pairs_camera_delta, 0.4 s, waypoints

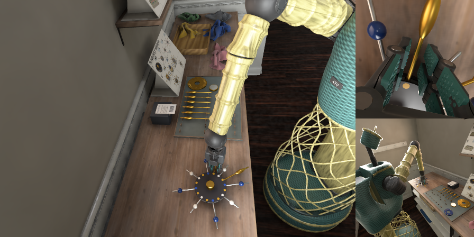R 177 226 1028, 13 67 73, 94 16 -31, 22. Camera 966, -13 -67 -73

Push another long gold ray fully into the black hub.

position x=-3 y=-14 z=-12 rotation rx=-0.4 ry=-0.4 rz=-0.2 grip=-1
